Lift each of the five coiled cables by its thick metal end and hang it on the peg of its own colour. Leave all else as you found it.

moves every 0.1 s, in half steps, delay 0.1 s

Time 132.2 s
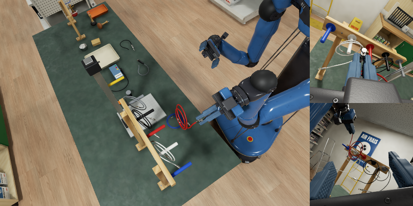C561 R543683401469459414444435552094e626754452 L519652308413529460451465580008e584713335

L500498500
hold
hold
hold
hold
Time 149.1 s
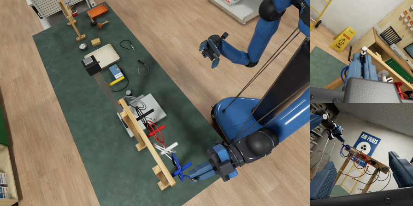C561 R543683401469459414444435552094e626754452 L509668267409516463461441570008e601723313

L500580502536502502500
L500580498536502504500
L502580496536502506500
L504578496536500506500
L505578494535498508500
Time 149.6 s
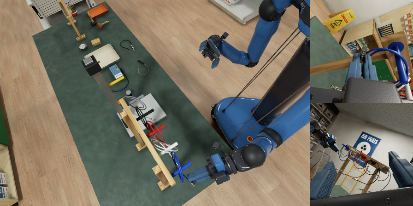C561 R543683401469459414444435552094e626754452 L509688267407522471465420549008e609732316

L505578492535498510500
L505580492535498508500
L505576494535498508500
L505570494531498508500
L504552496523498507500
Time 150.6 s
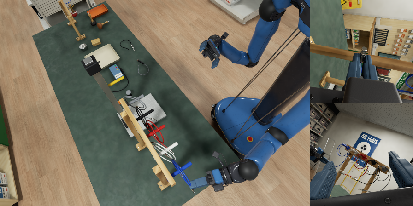C561 R543683401469459414444435552094e626754452 L511718265405523479475403506008e622742322

hold
hold
hold
hold
hold
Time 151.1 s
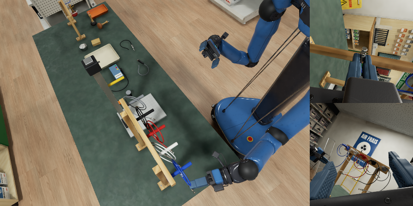C561 R543683401469459414444435552094e626754452 L511718265405523479475403506008e622742322

hold
L500500500500500500540
L500500500500500500540
L500500500500500500540
L500498500500500500540
hold
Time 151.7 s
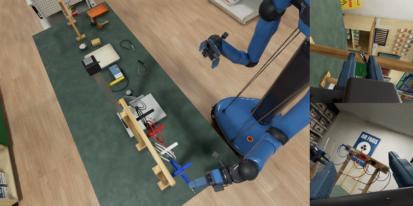C561 R543683401469459414444435552094e626754452 L511718265405523479475403506031e622742322

hold
L502500500
hold
hold
hold
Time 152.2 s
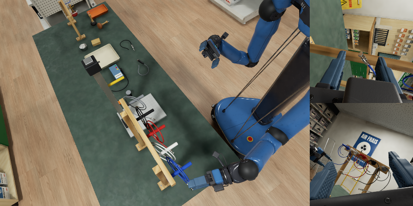C561 R543683401469459414444435552094e626754452 L511718265405523479475403506056e622742322

L509500507
L528500517
L553500530
L575500545
L585498552
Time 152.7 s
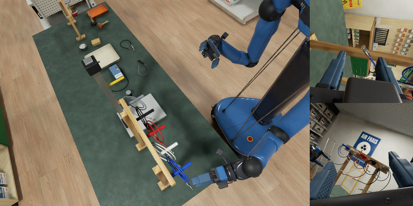C561 R543683401469459414444435552094e626754452 L515718267405524478475403506056e627745325

L583498552
L568500542
L545500529
L524500517
hold
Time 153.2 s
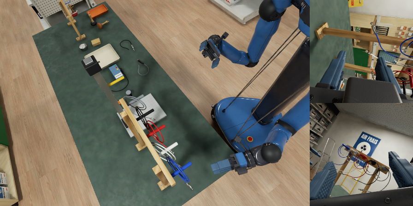C561 R544683401469458414444435552094e626754452 L537718281405523478475403506056e641751336

hold
hold
hold
hold
hold
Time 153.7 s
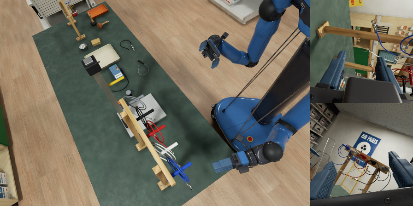C561 R543683401469459414444435552094e626754452 L538718281405523478475403506056e642752336

hold
hold
hold
hold
hold
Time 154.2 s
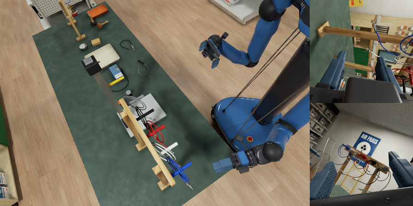C561 R543683401469459414444435552094e626754452 L538718281405523479475403506056e642752336

done
